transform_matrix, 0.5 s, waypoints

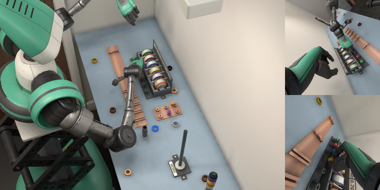R 514 41 48, 46 -5 -89, 16 99 3, 3, tips 14 36 123, 16 58 125, 5 51 112, -10 43 56, -22 42 51. L 540 184 286, 40 -7 -91, 17 98 0, 16, tips 15 -25 124, 15 -68 126, 6 -44 74, -10 -40 66, -21 -39 60. Base. Camera -47 -1054 1540, 27 53 -80, 89 -46 0
right matrix: -0.871 0.162 0.463 0.514 0.158 0.986 -0.049 0.041 -0.464 0.030 -0.885 0.048; gripper: 0.003; thumb: 0.014 0.036 0.123; index: 0.016 0.058 0.125; middle: 0.005 0.051 0.112; ring: -0.010 0.043 0.056; little: -0.022 0.042 0.051
left matrix: -0.901 0.173 0.398 0.540 0.156 0.985 -0.074 0.184 -0.405 -0.005 -0.914 0.286; gripper: 0.016; thumb: 0.015 -0.025 0.124; index: 0.015 -0.068 0.126; middle: 0.006 -0.044 0.074; ring: -0.010 -0.040 0.066; little: -0.021 -0.039 0.060
base: 0.000 0.000 0.000

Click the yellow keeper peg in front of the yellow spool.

right matrix: -0.877 0.162 0.452 0.511 0.153 0.987 -0.056 0.036 -0.455 0.020 -0.890 0.035; gripper: 0.000; thumb: 0.021 0.062 0.112; index: 0.021 0.034 0.114; middle: 0.005 0.055 0.116; little: -0.021 0.041 0.051
left matrix: -0.901 0.173 0.397 0.540 0.156 0.985 -0.074 0.183 -0.404 -0.005 -0.915 0.285; thumb: 0.015 -0.026 0.124; middle: 0.006 -0.043 0.074; ring: -0.010 -0.040 0.065
